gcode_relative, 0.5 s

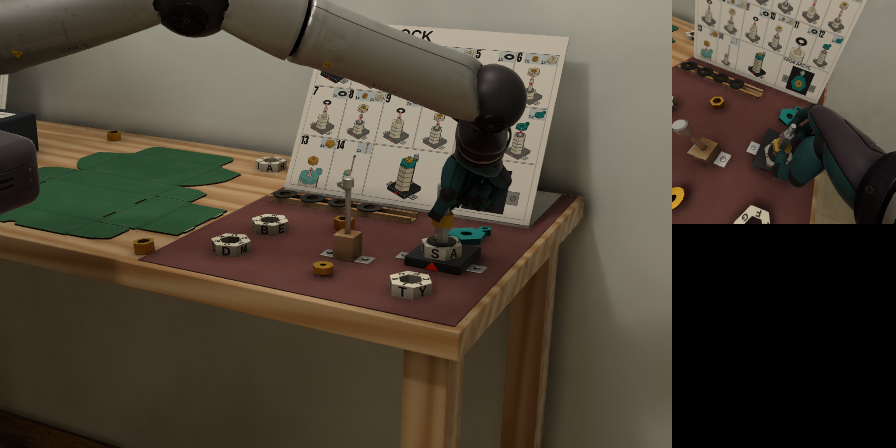R 418 -523 65, 1 39 -92, 100 -7 -2, 13, tips 17 27 107, 18 65 108, 6 45 63, -10 43 56, -22 42 51. Base. Camera -751 -866 465, 87 37 -32, 39 -92 1

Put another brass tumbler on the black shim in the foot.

G91 G1 X0.1 Y0.0 Z-9.1 A0.0 B0.0 C0.0 S18.6
M100 (thumb) 0.2 -13.2 4.7
M100 (index) -2.1 14.6 5.3
